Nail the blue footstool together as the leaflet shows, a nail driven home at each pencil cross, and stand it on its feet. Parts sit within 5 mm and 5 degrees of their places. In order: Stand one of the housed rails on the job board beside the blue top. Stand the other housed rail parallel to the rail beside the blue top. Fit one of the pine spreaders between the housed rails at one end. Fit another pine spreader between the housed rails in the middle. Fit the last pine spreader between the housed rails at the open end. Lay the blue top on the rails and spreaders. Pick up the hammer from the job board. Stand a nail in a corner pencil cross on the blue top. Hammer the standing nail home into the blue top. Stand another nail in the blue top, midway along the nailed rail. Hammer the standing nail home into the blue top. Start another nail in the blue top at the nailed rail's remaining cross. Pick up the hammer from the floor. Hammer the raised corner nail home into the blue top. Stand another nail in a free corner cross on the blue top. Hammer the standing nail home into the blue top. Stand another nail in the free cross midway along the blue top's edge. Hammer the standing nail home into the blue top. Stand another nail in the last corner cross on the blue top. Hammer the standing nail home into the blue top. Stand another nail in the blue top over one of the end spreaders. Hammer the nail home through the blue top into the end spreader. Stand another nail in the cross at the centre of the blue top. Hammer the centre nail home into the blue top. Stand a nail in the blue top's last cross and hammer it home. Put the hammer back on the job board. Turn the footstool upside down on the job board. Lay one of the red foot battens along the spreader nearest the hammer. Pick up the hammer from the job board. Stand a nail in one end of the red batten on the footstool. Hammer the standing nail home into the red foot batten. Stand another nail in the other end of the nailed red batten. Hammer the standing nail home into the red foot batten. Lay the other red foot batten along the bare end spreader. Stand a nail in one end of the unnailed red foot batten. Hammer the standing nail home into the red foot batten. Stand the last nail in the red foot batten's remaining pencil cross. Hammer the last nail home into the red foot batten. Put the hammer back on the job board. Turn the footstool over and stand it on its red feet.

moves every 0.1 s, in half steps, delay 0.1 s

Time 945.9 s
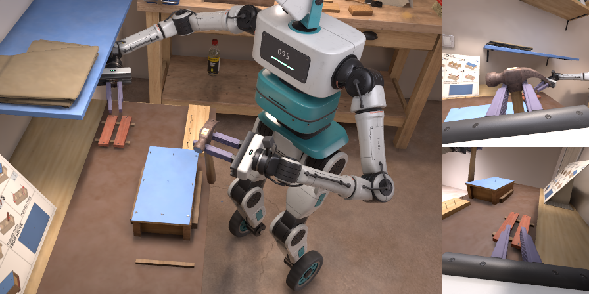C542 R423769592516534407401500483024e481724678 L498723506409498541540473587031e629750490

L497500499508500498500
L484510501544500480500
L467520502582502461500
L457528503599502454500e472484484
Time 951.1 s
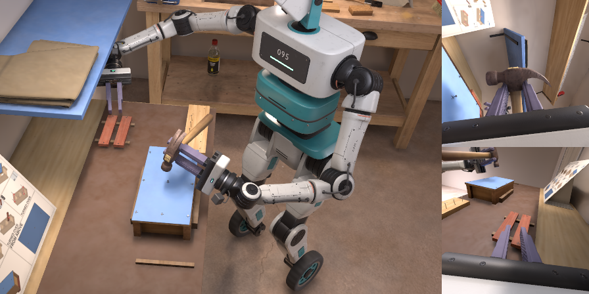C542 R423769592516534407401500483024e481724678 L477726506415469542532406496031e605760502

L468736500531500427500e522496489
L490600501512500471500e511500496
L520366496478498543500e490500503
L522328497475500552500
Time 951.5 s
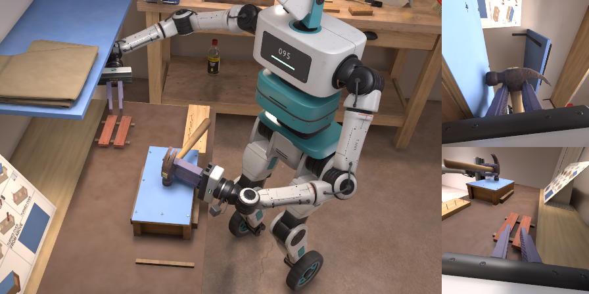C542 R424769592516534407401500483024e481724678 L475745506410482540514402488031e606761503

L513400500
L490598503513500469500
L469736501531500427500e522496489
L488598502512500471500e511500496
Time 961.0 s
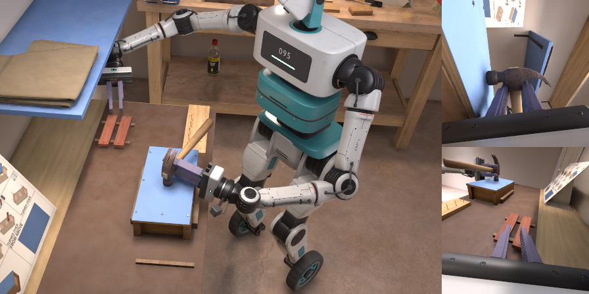C542 R424769592516534407401500483024e481724678 L476745506410482539513402483031e607761503

L513416500490500522500e491494497
L486616502516500464500e518498492
L469734501531500427500e519494488
L492576501509500481500e506502500
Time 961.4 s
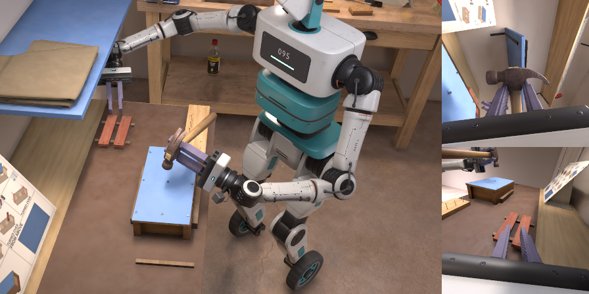C542 R423769592516534407401500483024e481724678 L475745506410483539511402482031e607760501

L521364500477498545500e488504508
L522330497480500555500
L513416502490500522500
L489612504514500466500
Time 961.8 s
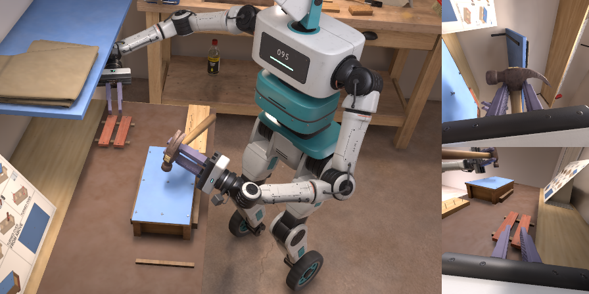C542 R423769592516534407401500483024e481724678 L477727506414469541530405491031e606760502

L469734501532500429500e518496490
L491574499510500480500e508500498
L520362498476498543500e489502506
L522330497477500553500e482504508
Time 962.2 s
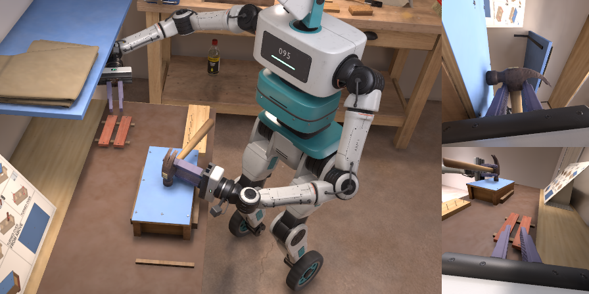C542 R424769592516534407401500483024e481724678 L476745506410481539513402483031e607761503

L513416500490500522500
L487616504516500464500
L467734502531500427500e519492486
L492574501508500479500
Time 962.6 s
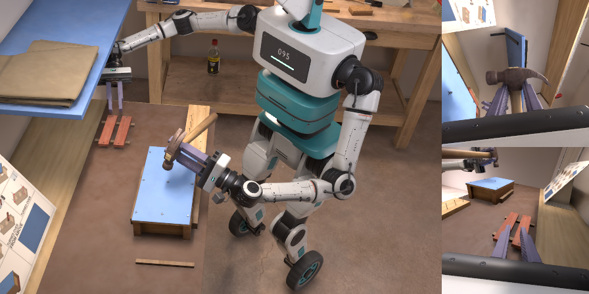C542 R424769592516534407401500483024e481724678 L475746506410483539511402482031e607760501

L522364497476498543500
L522330497477500553500
L513416500490500522500
L486614502516502464500e517496488
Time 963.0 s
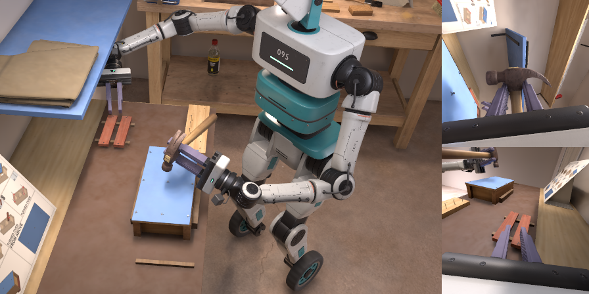C542 R423770592516534407401500483024e481724678 L477727506414469541530405491031e605760503

L468734500532500429500e519492481
L492572501509500481500
L521362502476498543500
L521330500477500553500
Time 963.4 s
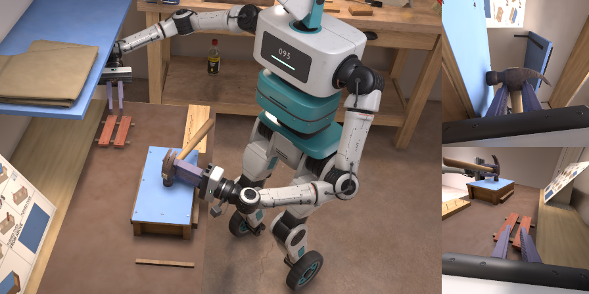C542 R424769592516534407401500483024e481724678 L476745506410482539513402483031e607761503

L513418500492500521500e490494495
L486616502516500464500e519494488
L468734500530500428500e520492485
L492572501509500481500e506502500
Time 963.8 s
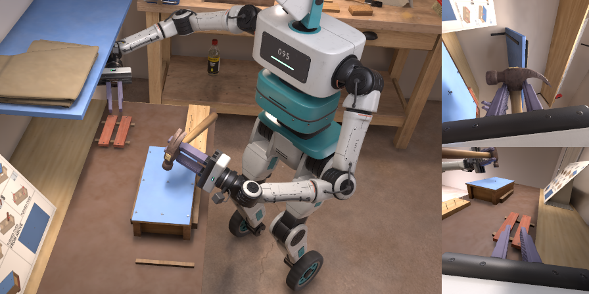C542 R424769592516534407401500483024e481724678 L475746506410483539511402482031e607759501

L521368500477498541500e495502504
L520364504470502524500
L512470511471502467500
L508546506481498454500
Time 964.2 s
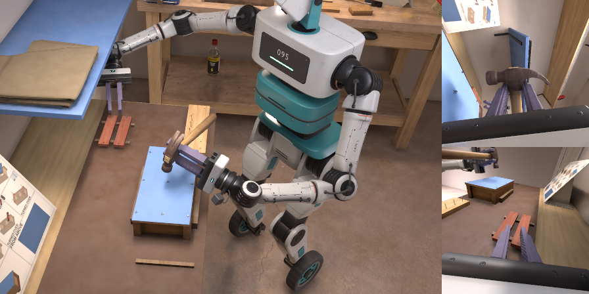C542 R423769592516534407401500483024e481724678 L477732507411483542516401495031e611752492

L505522494493498479500
L503502501
hold
hold
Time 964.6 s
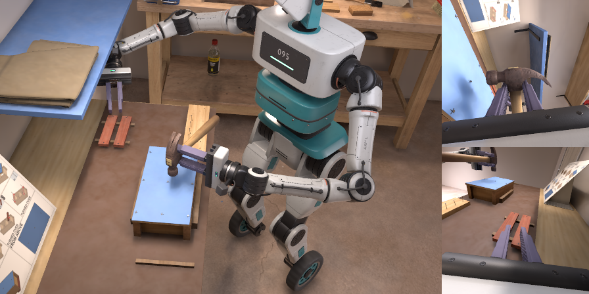C542 R423769592516534407401500483024e481724678 L478737507409500542500400500031e613747487

L500496500
L499484503501500510500
L498448501510502539500
L501426496517502562500
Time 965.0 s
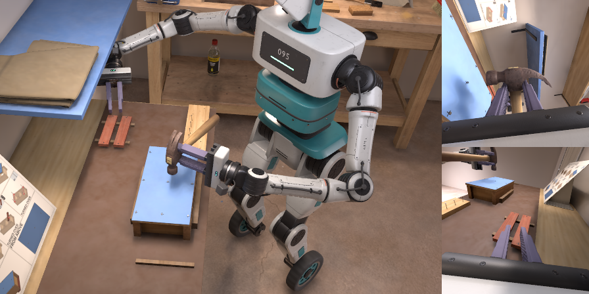C542 R424769592516534407401500483024e481724678 L477732507410488543512401497031e610753493

L502448493515500546500
L499504496509498510500
L479640500520500458500e520500496
L470730503530500430500e520494485
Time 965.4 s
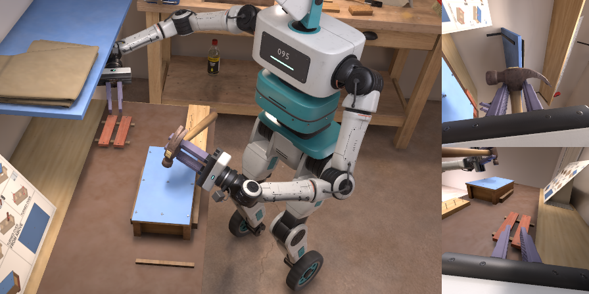C542 R424769592516534407401500483024e481724678 L476738506411477540518403485031e607760502

L496550501506500486500e506502500
L523358499476498543500e491502505
L522330495479500553500e480504509
L509438503493500517500e491496499
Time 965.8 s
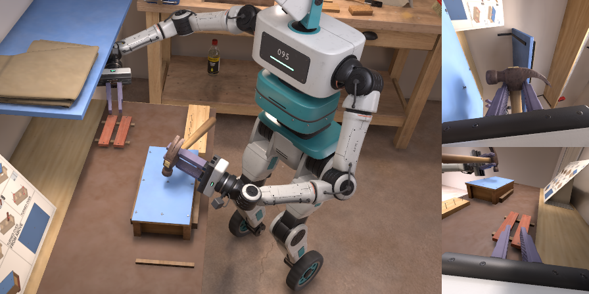C542 R423770592516534407401500483024e481724678 L477727506414469541530405490031e605760502

L484632503519500460500e518500496
L469730501530500430500e518496490
L496548499507500487500e504502501
L523358499477498545500e488504508
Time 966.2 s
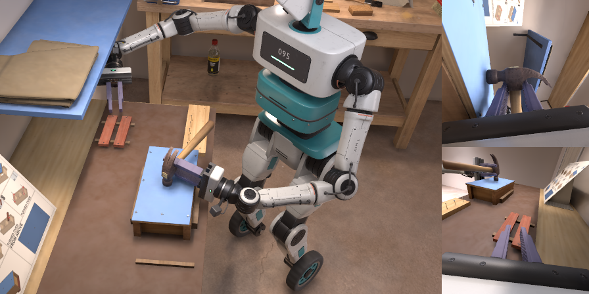C542 R424769592516534407401500483024e481724678 L475747506409484539509402482031e608760502

L522330495480500555500e478504511
L509436501493500517500
L484632503517500461500
L469730501530500430500e517496488
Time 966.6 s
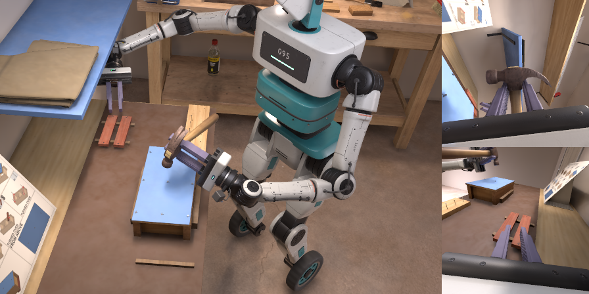C542 R424769592516534407401500483024e481724678 L476739506411477540518403485031e607760502

L496546499507500487500e506500498
L525358498475498546500e490504507
L522330497480500555500e478506511
L509436503493500517500
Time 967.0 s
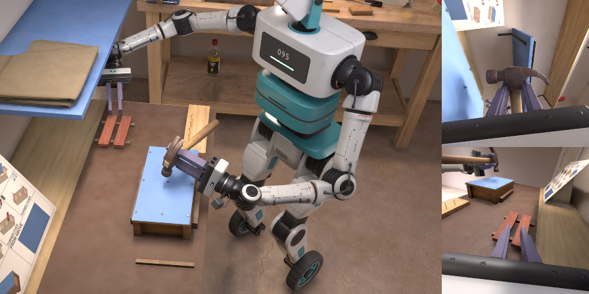C542 R423770592516534407401500483024e481724678 L477728506414469541530405490031e605760502

L484630503517500461500
L469728501530500430500e517494488
L496546499507500487500e506498498
L524358497477498545500e488504508
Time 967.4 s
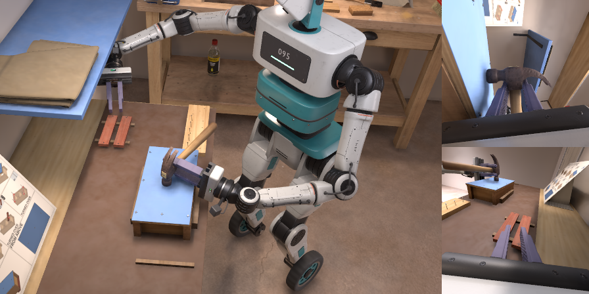C542 R424769592516534407401499483024e481724678 L475747507409484539509402482031e608760502

L522330495480500555500e478506511
L509436501493500517500
L484630503517500461500
L469728501530500430500e517496488
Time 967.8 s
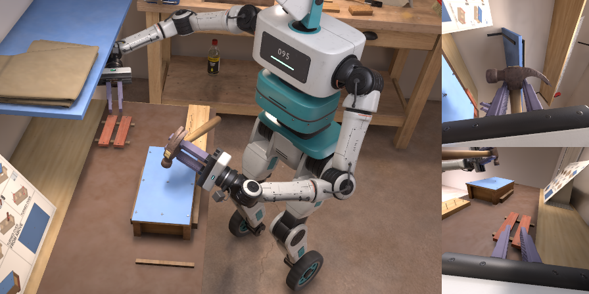C542 R424769592516534407401500483024e481724678 L476739506411478540518403485030e607760502

L496548499507500487500e506500498
L525358498475498548500e490502507
L522330497479500553500e480504510
L509434501492500515500e491496499
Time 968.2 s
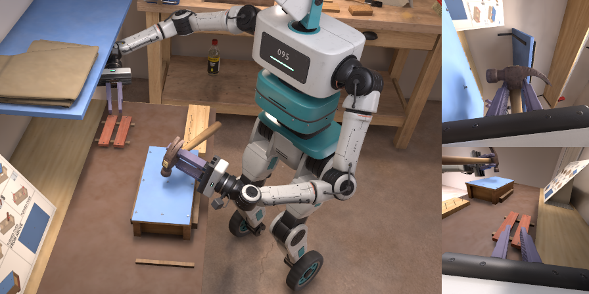C542 R423770592516534407401500483024e481724678 L477728506414469541530405490030e606760502

L484630501517500461500e516500497
L469730501531500431500e518496490
L496548499507500487500e506502500
L523358499475498546500e490504507
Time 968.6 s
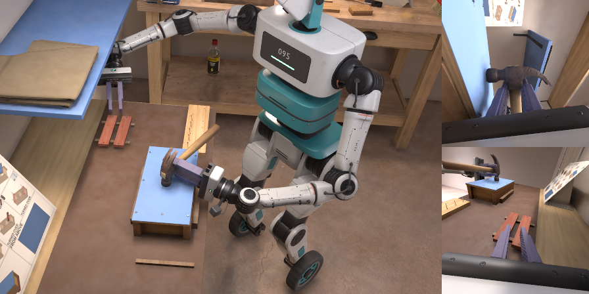C542 R424769592516534407401500483024e481724678 L475748506409484539509402482030e608760501

L522330497480500555500
L511436503493500517500
L484630503517500461500
L468728500530500430500e517494486
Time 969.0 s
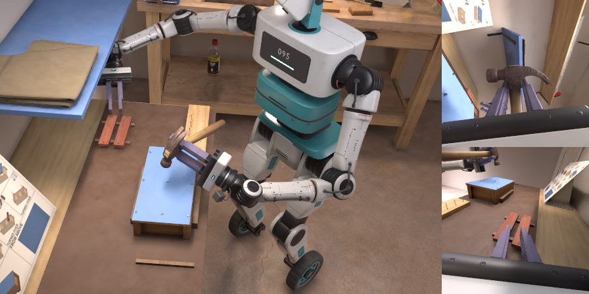C542 R424769592516534407401500483024e481724678 L476739506411478540518403485030e607760502

L496546499507500487500e507498496
L524358497475498546500e492502507
L522330497480500555500e479506513
L509436503493500517500
